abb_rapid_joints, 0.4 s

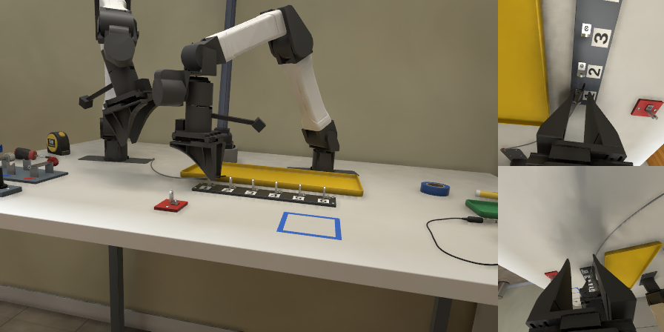R joints 24 -13 122 59 73 -51, 270 -188 92, 6 34 -94, -97 22 1, 40. L joints 53 31 85 64 89 -53, 313 20 34, -1 -1 -100, 96 -27 -1, 24. Camera 1058 105 210, -98 -2 -20, -3 100 5
T_ROB_R: MoveAbsJ [24.1,-12.7,121.7,59.0,73.3,-51.1], vmax, fine, tool0;
T_ROB_R: g_MoveTo 40.4;
T_ROB_L: MoveAbsJ [52.8,30.9,84.9,64.2,89.2,-53.0], vmax, fine, tool0;
T_ROB_L: g_MoveTo 23.8;

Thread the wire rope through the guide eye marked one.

T_ROB_L: MoveAbsJ [49.2,25.0,92.3,57.3,81.8,-56.1], vmax, fine, tool0;
